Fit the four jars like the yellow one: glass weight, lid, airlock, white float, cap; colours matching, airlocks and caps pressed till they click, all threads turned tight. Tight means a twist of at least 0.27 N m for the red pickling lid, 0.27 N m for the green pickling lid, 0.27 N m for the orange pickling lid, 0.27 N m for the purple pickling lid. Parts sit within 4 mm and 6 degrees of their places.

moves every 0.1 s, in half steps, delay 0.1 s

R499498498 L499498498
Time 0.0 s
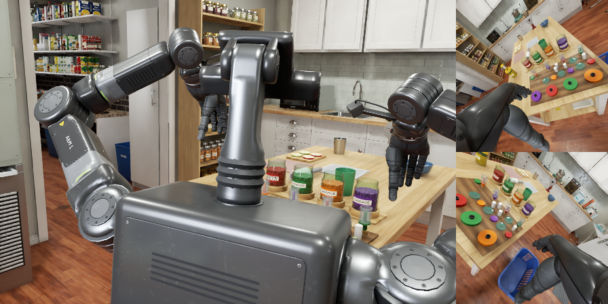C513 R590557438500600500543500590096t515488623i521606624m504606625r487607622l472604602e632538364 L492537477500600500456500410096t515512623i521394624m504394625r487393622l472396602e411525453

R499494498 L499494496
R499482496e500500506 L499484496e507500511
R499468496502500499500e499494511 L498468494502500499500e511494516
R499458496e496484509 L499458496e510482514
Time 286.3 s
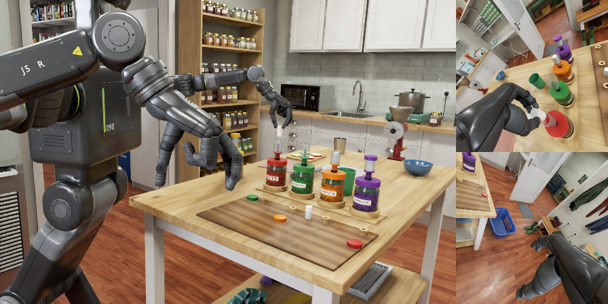C513 R488540384500600500600500500090t515494624i524600625m506600625r490541566l479539560e394519362 L553551615500600499400500507014t515469624i524440626m506441626r490457556l478458551e453516629

L500502500
hold
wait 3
L501498496m500507497
hold
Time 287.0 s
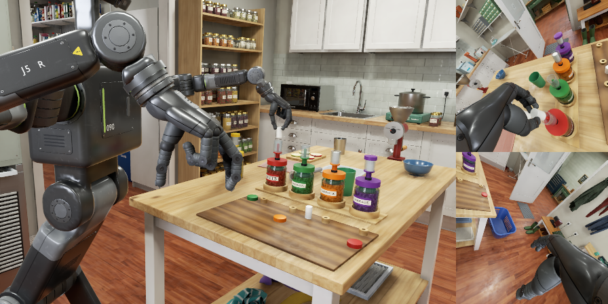C513 R488540384500600500600500500090t515494624i524600625m506600625r490541566l479539560e394519362 L553552616499600500400499507014t515469624i524440626m506441626r490457556l478458551e453516630

hold
Li498507497
hold
L499500498
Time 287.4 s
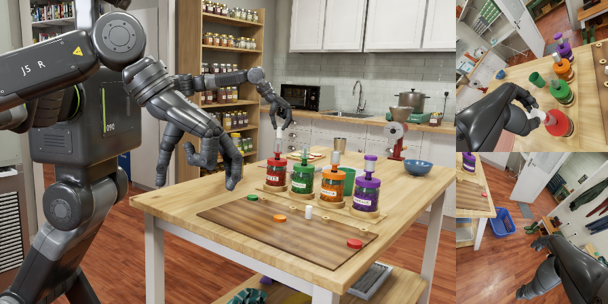C513 R488540384500600500600500500090t515494624i524600625m506600625r490541566l479539560e394519362 L553552615499600500400499507014t515470624i524441625m506441626r490457556l478458551e453516630

L498508499
L496518499502500501500
L498526501
L499532498
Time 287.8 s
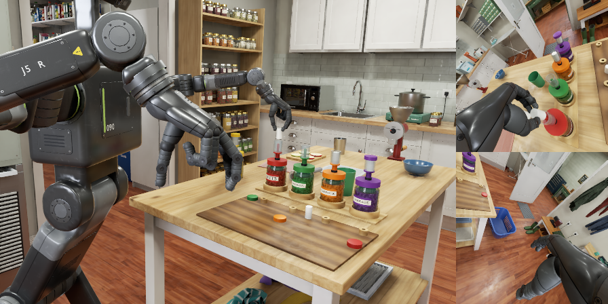C513 R488540384500600500600500500090t515494624i524600625m506600625r490541566l479539560e394519362 L552554615499600500400499507014t515470624i524440625m506441626r490457556l478458551e453516630

L499532498
L498526499
L500518500
L500512500
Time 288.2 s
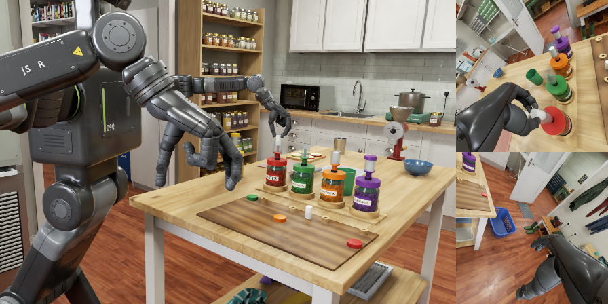C513 R488540384500600500600500500090t515494624i524600625m506600625r490541566l479539560e394519362 L552561615499600501400499507014t515470624i524440625m506441626r490457556l478458551e452516630

hold
hold
hold
Lt501493498i499503499m500504498
L499496498t500499500i500501500m500501500
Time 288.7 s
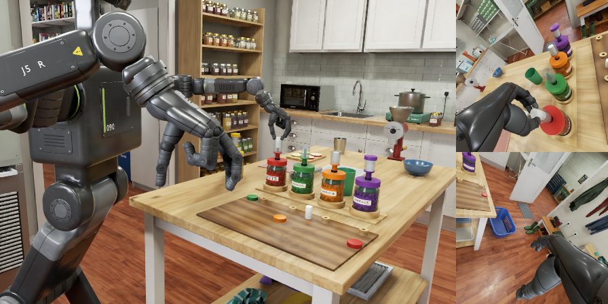C513 R488540384500600500600500500090t515494624i524600625m506600625r490541566l479539560e394519362 L552562615499600501400499507014t515470624i524440625m506441626r490457556l478458551e452517630

Lt500501500i500499500m500499500
L500494500t500501500i500498500m500498500
Lt500502500i500498500m500497500
L501492496t500502500i500497500m500497500
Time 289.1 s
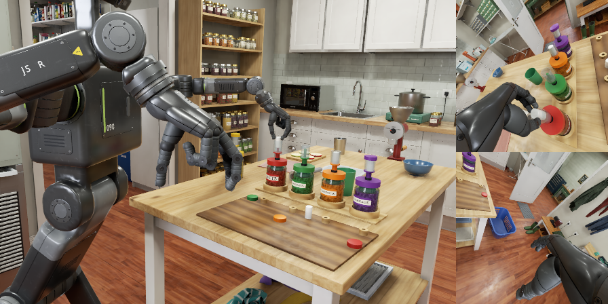C513 R488540384500600500600500500090t515494624i524600625m506600625r490541566l479539560e394519362 L552562615499600501400499507017t515472625i524439625m506439626r490457556l478458551e452517630

L504478482500502500500t500507500i500492500m500489500r500500503l501502502
L508468462499506498500i500491500m500490499r500501503l500501503
L516488429499514498500t500504500r500502507l501502506
L523518401500520500500r500501504l500500504
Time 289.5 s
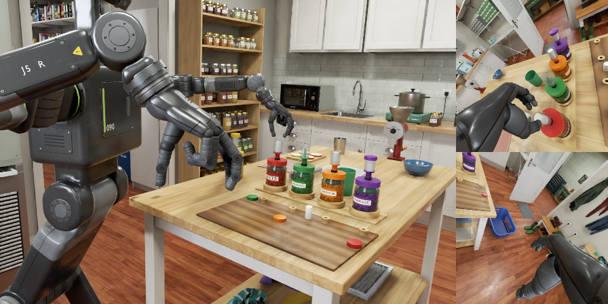C513 R488540384500600500600500500090t515494624i524600625m506600625r490541566l479539560e394519362 L553558612499600501400499508031t515477625i524432625m506430626r490458558l478459553e453516630

L527536385500522500500l500500502
Re499500498 L528540383500522500500r500500502l500500502e554498477
L527540387499522498500e555498475
L527538387499522498500m500501500r500500502e561500471
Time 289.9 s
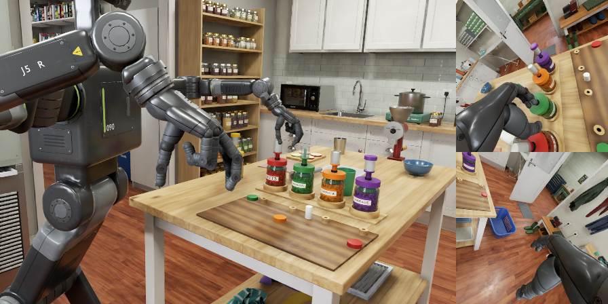C513 R488540384500600500600500500090t515494624i524600625m506600625r490541566l479539560e394519362 L558564590499600501403499523035t515478625i524429625m506428625r490459562l478460557e463517626

L525542385500522500500r500500502l500500501e562508462
L525538385499524498500e567506457
L525540385498524499500
L526540389498522501500r500501501l501501501
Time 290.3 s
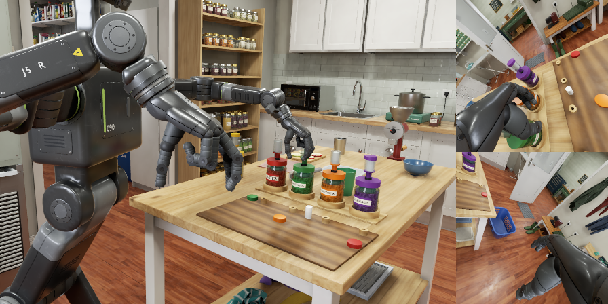C513 R488540384500600500600500500090t515494624i524600625m506600625r490541566l479539560e395520362 L564574564500600501409500541035t515478625i524429625m506428625r490459565l478460558e479518616

L525548394500520500500
L523558403499520498500
L516570427499516498500
L508576454500510500500
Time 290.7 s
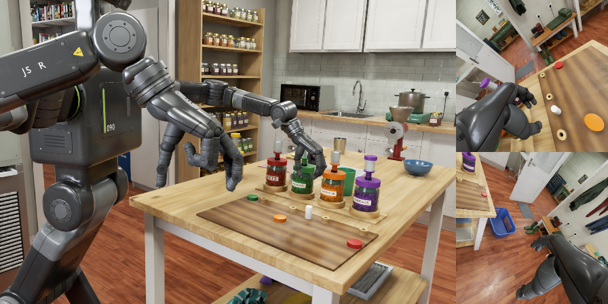C513 R489540384500600500600500500090t515494624i524600625m506600625r490541566l479539560e395520362 L569583545500600500415500552035t515478625i524429625m506428625r490460566l479461559e489521606

L503566481500504500500e515522477
L501548496e507514488
L499522502
L499508502
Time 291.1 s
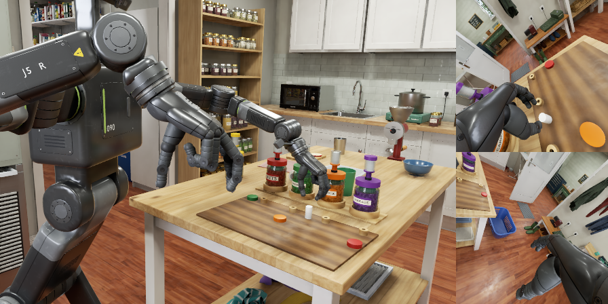C513 R489540384500600500600500500090t515494624i524600625m506600625r490541566l479539560e395520362 L570598538500600500417500556035t515478625i524429625m506428625r490460566l479461559e493527600

hold
L498498501
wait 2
L497498503
hold
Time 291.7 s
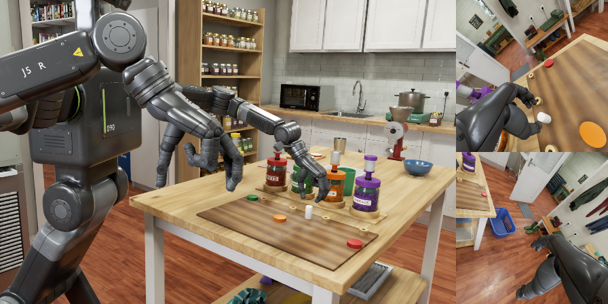C513 R489540384500600500600500500090t515494624i524600625m506600625r490541566l479539560e395520362 L570598538500600500417500556035t515478625i524429625m506428625r490460566l479461559e493527600

L497498503
hold
hold
hold
L499510502500502500500
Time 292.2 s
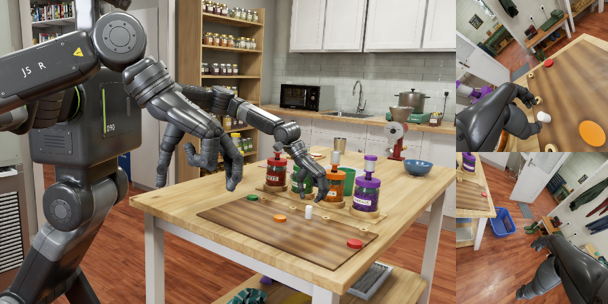C513 R489540384500600500600500500090t515494624i524600625m506600625r490541566l479539560e395520362 L570598539500600500417500556035t515478625i524429625m506428625r490460566l479461559e493527600

L499522502
L498530501
L500528500
L500524500
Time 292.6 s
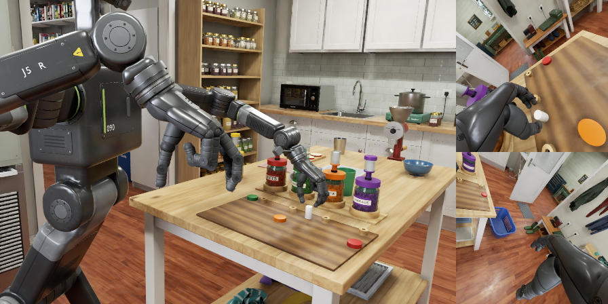C513 R489540384500600500600500500090t515494624i524600625m506600625r490541566l479539560e395520362 L570604539500600500418500557035t515478625i524429625m506428625r490460566l479461559e493529599

L498516501
hold
hold
hold
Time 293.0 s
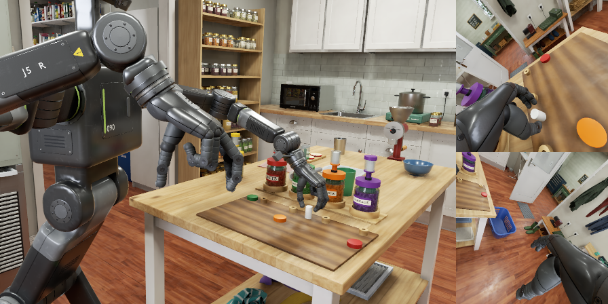C513 R489540384500600500600500500090t515494624i524600625m506600625r490541566l479539560e395520362 L570606539500600500418500557035t515478625i524429625m506428625r490460566l479461559e493530599

Lt500494500i500505500m500505500
hold
Lt500494500i500505500m500505500
Lt500494500i500505500m500505500
Lt500495500i500505500m500505500
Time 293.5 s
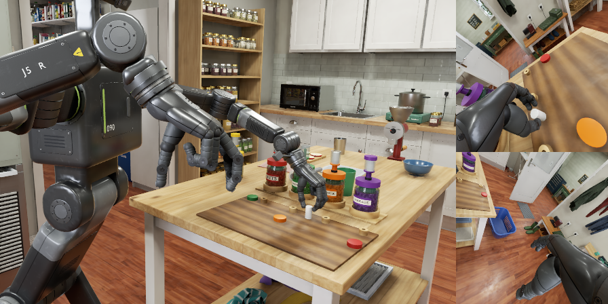C513 R489540384500600500600500500090t515494624i524600625m506600625r490541566l479539560e395520362 L570606539500600500418500557023t515472625i524434625m506434625r490460566l479461559e493530599

Lt500495500i500505500m500505500
Li500505500m500505500
Lt500496499i499501500m500501500
Lt501490497i499503499m500503498r500499499l500500499
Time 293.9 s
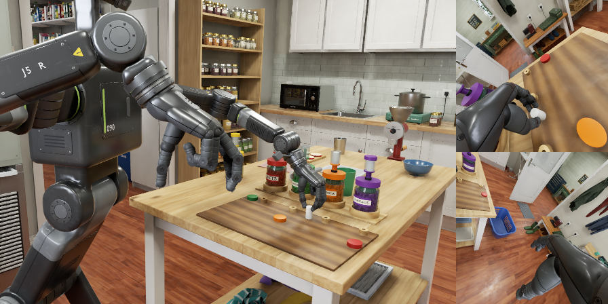C513 R489540384500600500600500500090t515494624i524600625m506600625r490541566l479539560e395520362 L570606539500600500418500557016t515470625i524438626m506438626r490460566l479461559e493530599

Lt501485495i499505498m500505497r500500497l501500497
Lt501485495i499507497m500507497
Lt501485495i499508497m500508497r500500497
Lr500500497l501500497
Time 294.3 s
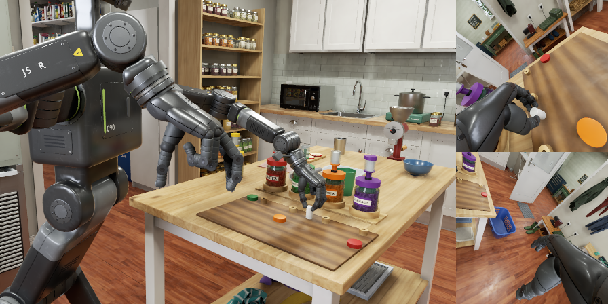C513 R489540384500600500600500500090t515494624i524600625m506600625r490541566l479539560e395520362 L570606539500600500418500557014t515467624i524438625m506438625r490460563l479461557e493530599

hold
Lr500500497
L500484508499498498500r500500497l500500498
L501458518499496498500
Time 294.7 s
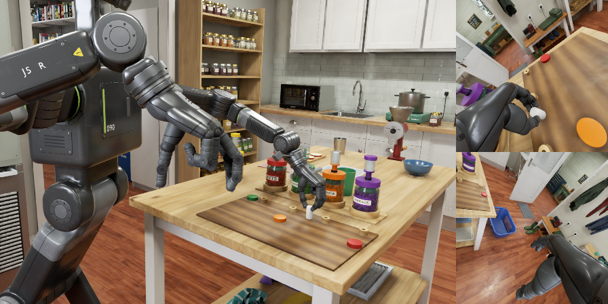C513 R489540384500600500600500500090t515494624i524600625m506600625r490541566l479539560e395520362 L570606539500600500418500557014t515467624i525438625m507438625r490460560l480461554e493530599

L503430541500490500500
L503412565500484500500r499499498l500499499
L504406584498480501500e468458544
L506404590498480501500
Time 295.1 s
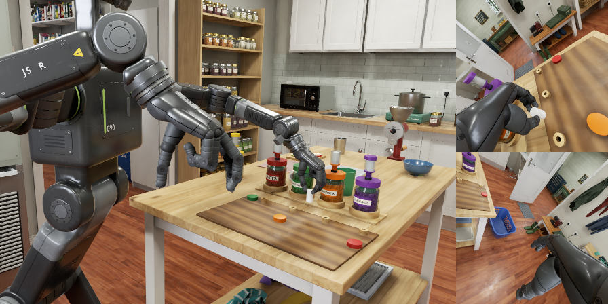C513 R489540384500600500600500500090t515494624i524600625m506600625r490541566l479539560e395520362 L571591549501600500413500550014t515467624i525438625m507438625r490460558l479460552e490526605

L507408587500480500500i498508498r500499499l500499499
L507406587500480500500
L507406587501480502500
L507406585501480502500t502486496r500498499l500499499
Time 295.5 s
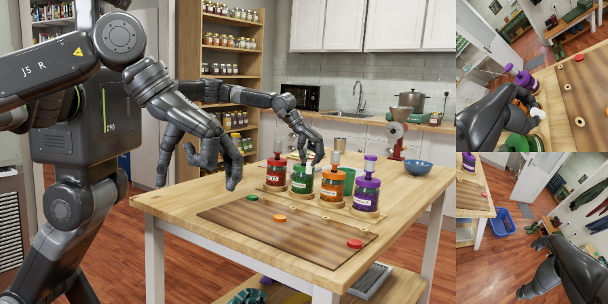C513 R489540384500600500600500500090t515494624i524600625m506600625r490541566l479539560e395520362 L573572567501600499407501536014t515467624i524438625m507438625r490459557l478459551e482519613

L507406585502480501500
L505406588502478499500
L506420583500480500500e488474508
L506442577500482500500
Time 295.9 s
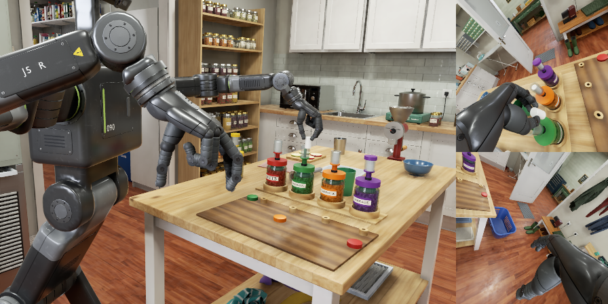C513 R489540384500600500600500500090t515494624i524600625m506600625r490541566l479539560e395520362 L574553585500600500402500522014t515467624i524438625m506438625r490457556l478458551e478514616

L505474557501486502500
L502512529
L501526510
L499518502
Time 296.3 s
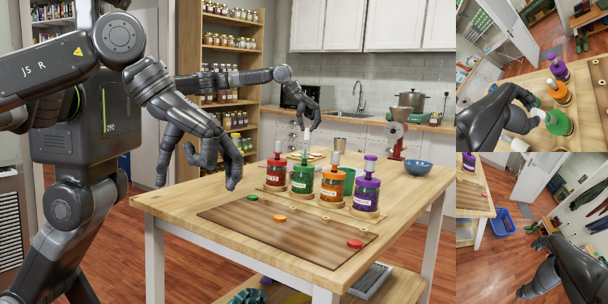C513 R489540384500600500600500500090t515494624i524600625m506600625r490541566l479539560e395520362 L575552595499600500401499514014t515467624i524438625m506438625r490457556l478458551e477512617

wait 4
L499498498
hold
hold
L499498498
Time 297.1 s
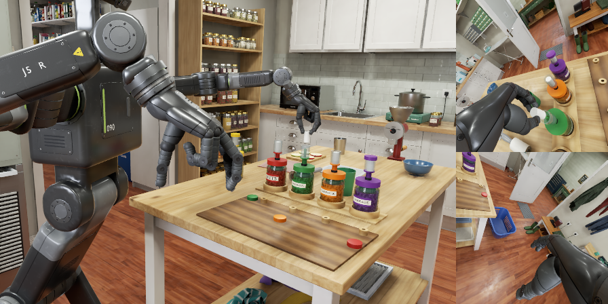C513 R489540384500600500600500500090t515494624i524600625m506600625r490541566l479539560e395520362 L575552595499600500401499514014t515467624i524438625m506438625r490457556l478458551e477513617

hold
hold
L498506501502498499500
L496516499502498501500
L496526499
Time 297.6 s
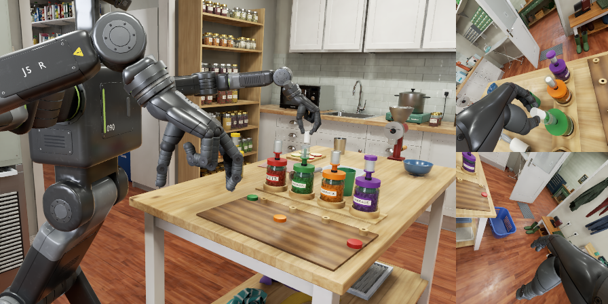C513 R489540384500600500600500500090t515494624i524600625m506600625r490541566l479539560e395520362 L576553595499600501401499514014t515467624i524438625m506438625r490457556l478458551e477513617

L496530501501500502500
L498532501
L498526501
L498518499
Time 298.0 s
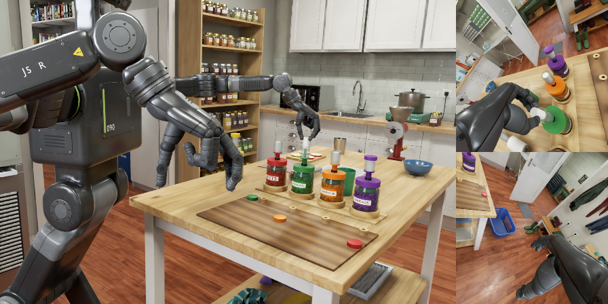C513 R489540384500600500600500500090t515494624i524600625m506600625r490541566l479539560e395520362 L575559595498600501401498513014t515467624i524438625m506438625r490457556l478458551e477514617

L498510501
hold
L498502501
hold
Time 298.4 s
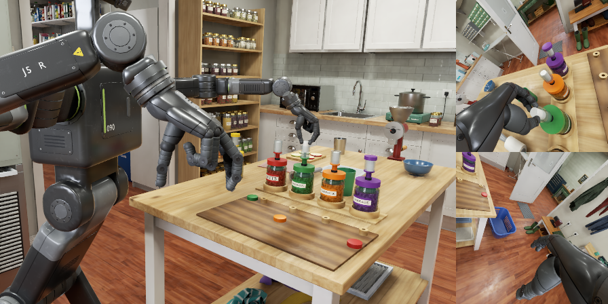C513 R489540384500600500600500500090t515494624i524600625m506600625r490541566l479539560e395520362 L575562595498600501401498514014t515467624i524438625m506438625r490457556l478458551e476515617

hold
L500496500t501489497i499506498m499505498
L499494498t500496499i500502499m500502499
Lt500501500i500499500m500499500
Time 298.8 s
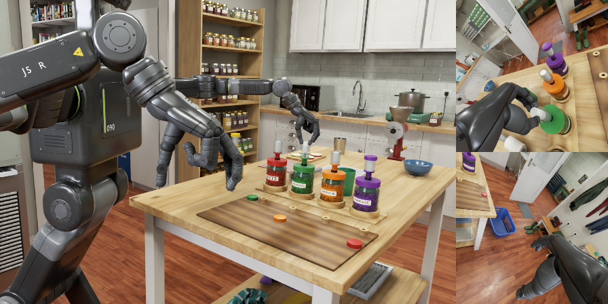C513 R489540384500600500600500500090t515494624i524600625m506600625r490541566l479539560e395520362 L575562595498600501401498513014t515467624i524438625m506438625r490457556l478458551e477515617

L498494499t500501500i500499500m501498500
L498494501t500502500i500498500m500498500
L498492499500502500500t500502500i500497500m500498500
L492484486500506500500t500506500i499494500m500494500r500501501l500501501
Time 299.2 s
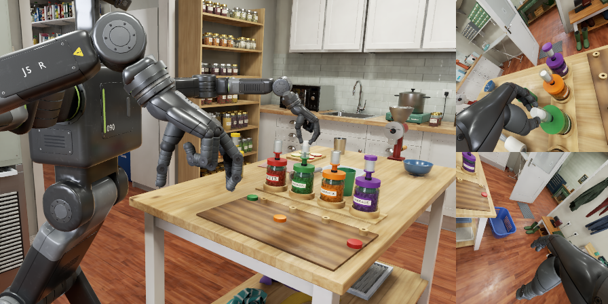C513 R489540384500600500600500500090t515494624i524600625m506600625r490541566l479539560e395520362 L575561594498600501401498514018t515469625i525436625m507436625r490457556l478458551e477515617

L482480465500512500500t500511500i499490500m500489500r500503503l501503503
L471508438499520498500t500515500i499486500m500485500r500502506l500501504
L459544416499528498500t500514500i500487500m500487500r500501504l500501503
L453570405499532498500r500500503l501500506
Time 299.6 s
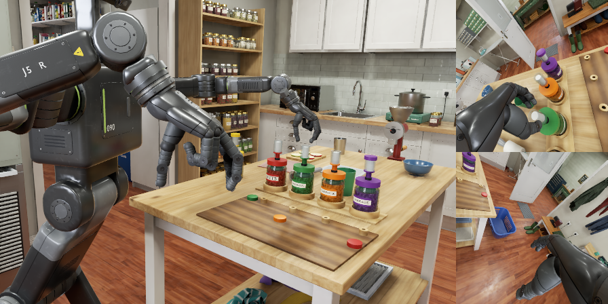C513 R489540384500600500600500500090t515494624i524600625m506600625r490541566l479539560e395520362 L572560588499600501402498521039t515480625i524426626m506426625r490460559l478461553e475515618

L454570407499532498500r500500502l501501504e499512502
L455572404498532499500r500500502l501500504e505510496
L455570402498534499500r500500502l500500502e514512490
L453572403498534501500r500500502
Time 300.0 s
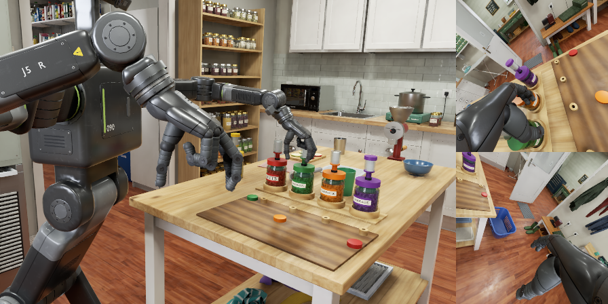C513 R488540384500600500600500500090t515494624i524600625m506600625r490541566l479539560e395520362 L563575569500600501410500543055t515489625i524418625m507418625r490460563l479461558e475518619

L453572405498532501500r500500502
L455572404498532501500r500500502
L456570406500532500500
L459564416500530500500
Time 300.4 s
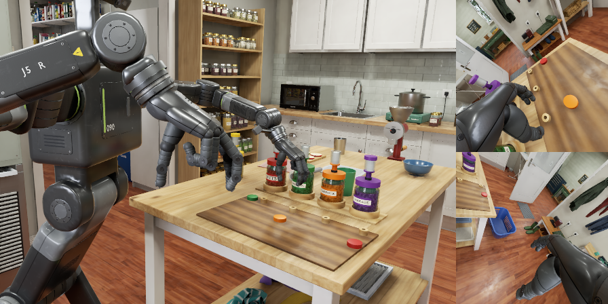C513 R488540384500600500600500500090t515494624i524600625m506600625r490541566l479539560e395520362 L552592546500600500424500565056t515489625i524418625m507418625r490460565l479461560e481524614

L464556427498526501500e530516471
L476546451498516501500e524514475
L486534473500510500500
L493522489
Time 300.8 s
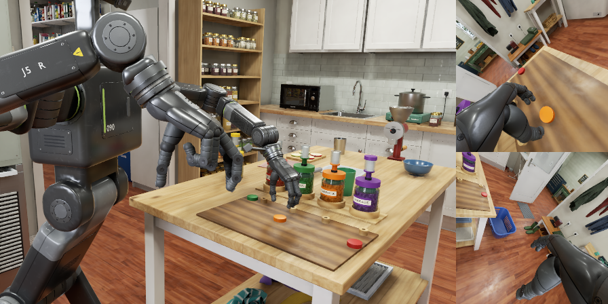C513 R489540384500600500600500500090t515494624i524600625m506600625r490541566l479539560e395520362 L546603533500600500435500576056t515489625i524418625m507418625r490460566l479461560e486527608

hold
hold
hold
hold
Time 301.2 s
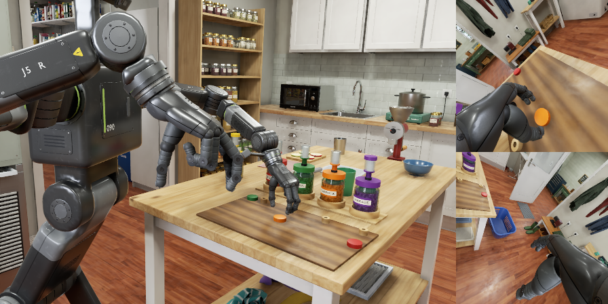C513 R488540384500600500600500500090t515494624i524600625m506600625r490541566l479539560e395520362 L546605532500600500436500577056t515489625i524418625m507418625r490460566l479461560e486528608

L499510502
L499524502
L499532502
L500532500
L500524500
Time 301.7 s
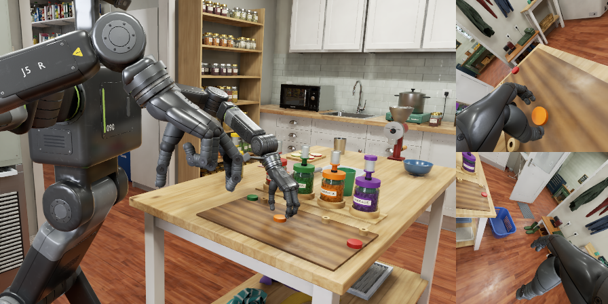C513 R488540384500600500600500500090t515494624i524600625m506600625r490541566l479539560e395520362 L546610532500600500436500577056t515489625i524418625m507418625r490460566l479461560e487530607

L498516501
hold
hold
hold
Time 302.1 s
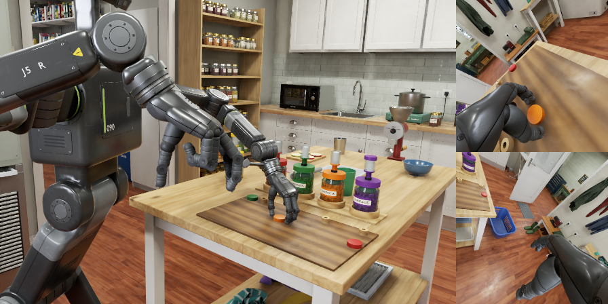C513 R488540384500600500600500500090t515494624i524600625m506600625r490541566l479539560e395520362 L546613532500600500436500577056t515489625i524418625m507418625r490460566l479461560e487531606

L501500502
hold
L498502501
L498502501
hold
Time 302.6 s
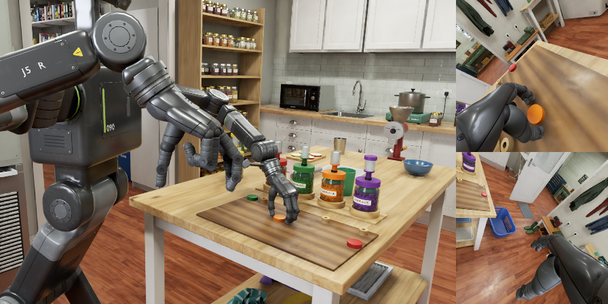C513 R488540384500600500600500500090t515494624i524600625m506600625r490541566l479539560e395520362 L546613532500600500436500577056t515489625i524418625m506418625r490460566l479461560e487531606

hold
L498498501t500496500i500505500m500505500
hold
Lt500496500i500505500m500505500
Lt500496500i500505500m500505500
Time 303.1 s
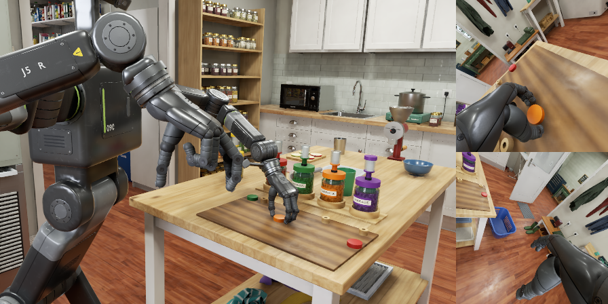C513 R489540384500600500600500500090t515494624i524600625m506600625r490541566l479539560e395520362 L546613532500600500436500577049t515486625i524422625m506422625r490460566l479461560e487531606

Lt500496500i500505500m500505500
Lt500496500i500505500m500505500
Lt500495500i500505500m500505500
Lt500495500i500505500m500505500
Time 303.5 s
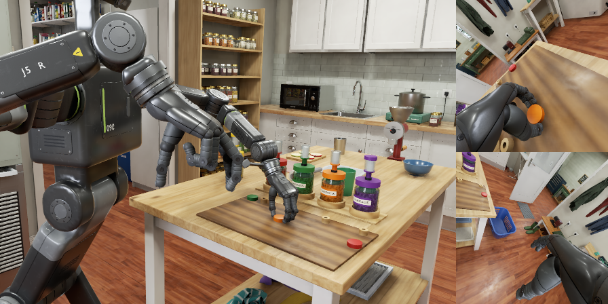C513 R488540384500600500600500500090t515494624i524600625m506600625r490541566l479539560e395520362 L546613532500600500436500577039t515482625i524427626m506428625r490460566l479461560e487531606

L501500502t500499500i500506500m500502500
Lt500496499i500502500
Lt500490498i499503499m500503499r500500499l500500499
Lt501484497i499505498m500505498r500500497l501500497
Lt501483497i499506498m500507498
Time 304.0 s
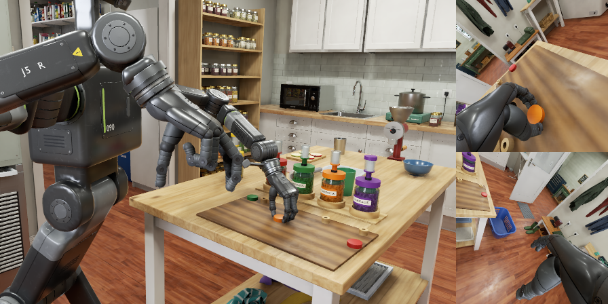C513 R488540384500600500600500500090t515494624i524600625m506600625r490541566l479539560e395520362 L546613532500600500436500577036t515481625i524430626m506430625r490460565l479461559e487531606

L499500502i499508499r500500497
Li499508499m499508498r500500497l501500497
hold
Li499508498r500500497
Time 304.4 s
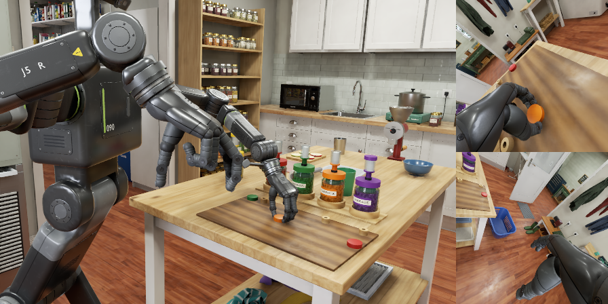C513 R488540384500600500600500500090t515494624i524600625m506600625r490541566l479539560e395520362 L546613532500600500436500577035t515480625i524430626m506430625r490460561l479461556e487531606

Lr500500497l500500498
hold
hold
L505472505500498500500r499499498l500499498
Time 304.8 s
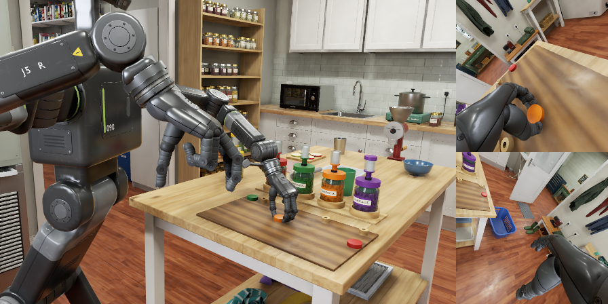C513 R488540384500600500600500500090t515494624i524600625m506600625r490541566l479539560e395520362 L546613532500600500436500577034t515480625i524430625m506430625r491460558l479461553e487531606

L514444513500494500500
L537422529499484498500
L556418547500476500500
L569416556498472501500r500498499l500499499
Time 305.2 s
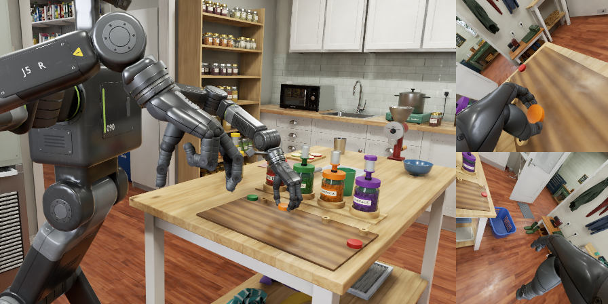C513 R488540384500600500600500500090t515494624i524600625m506600625r490541566l479539560e395520362 L553600538500600500429500570034t515480625i524430625m506430625r490459557l479460552e485527609

L572418559498470501500
L573418561500470500500
L571420557500470500500e511468493
L571420557500470500500
